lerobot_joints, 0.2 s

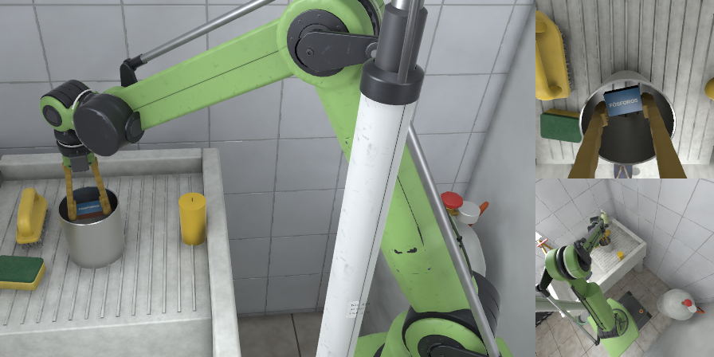R joints -57 31 123 -1 89 45, 457 623 925, 0 0 -100, 21 -98 0, 51. Torso joints 184. Camera -450 401 1714, 77 -14 -62, -13 -99 5
{"j1.pos": -56.7, "j2.pos": 31.2, "j3.pos": 123.1, "j4.pos": -0.7, "j5.pos": 89.4, "j6.pos": 44.7, "grip.pos": 53, "t1.pos": 183.7}

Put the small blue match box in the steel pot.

{"j1.pos": -56.4, "j2.pos": 34.3, "j3.pos": 127.5, "j4.pos": -0.6, "j5.pos": 89.4, "j6.pos": 43.9, "grip.pos": 41, "t1.pos": 183.8}
